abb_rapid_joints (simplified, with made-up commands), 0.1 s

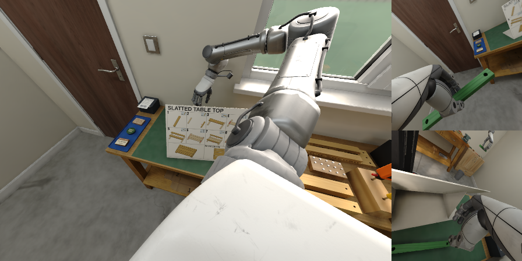R joints 30 107 -49 101 138 -61 -90, 434 -575 209, 5 -10 -99, 19 98 -9, 36, tips 14 24 134, 25 77 136, 7 77 135, -11 78 131. L joints 61 103 -58 123 107 -46 -5, 542 400 331, 0 -1 -100, -77 64 0, 19, tips 16 -33 134, 24 -68 135, 7 -67 135, -11 -66 131. Torso joints 733. Base. Head -53 49. Camera 101 -63 669, 40 -53 -75, -80 -61 0
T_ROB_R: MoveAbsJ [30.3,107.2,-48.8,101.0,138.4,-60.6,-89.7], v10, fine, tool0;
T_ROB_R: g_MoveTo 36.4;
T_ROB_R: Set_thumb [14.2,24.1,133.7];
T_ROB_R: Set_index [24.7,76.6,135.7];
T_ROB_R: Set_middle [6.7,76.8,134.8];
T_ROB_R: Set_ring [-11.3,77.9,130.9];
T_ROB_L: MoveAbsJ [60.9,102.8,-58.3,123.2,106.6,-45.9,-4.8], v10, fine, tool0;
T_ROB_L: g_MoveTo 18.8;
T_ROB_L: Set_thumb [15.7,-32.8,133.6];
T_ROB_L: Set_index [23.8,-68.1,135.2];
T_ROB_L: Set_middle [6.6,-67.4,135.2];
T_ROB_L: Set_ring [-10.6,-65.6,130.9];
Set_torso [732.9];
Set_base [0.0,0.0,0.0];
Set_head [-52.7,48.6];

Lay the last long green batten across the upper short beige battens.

T_ROB_R: MoveAbsJ [29.0,100.1,-49.8,97.3,129.8,-66.1,-99.8], v400, fine, tool0;
T_ROB_R: g_MoveTo 36.1;
T_ROB_R: Set_thumb [14.2,24.1,133.6];
T_ROB_R: Set_middle [6.7,76.3,134.8];
T_ROB_L: MoveAbsJ [61.0,102.8,-58.3,123.2,106.6,-45.9,-4.8], v10, fine, tool0;
T_ROB_L: g_MoveTo 4.1;
T_ROB_L: Set_thumb [12.7,-61.8,122.6];
T_ROB_L: Set_index [22.1,-49.9,128.2];
T_ROB_L: Set_middle [6.1,-59.3,132.3];
T_ROB_L: Set_ring [-10.6,-60.8,129.0];
Set_base [-0.1,0.0,0.0];
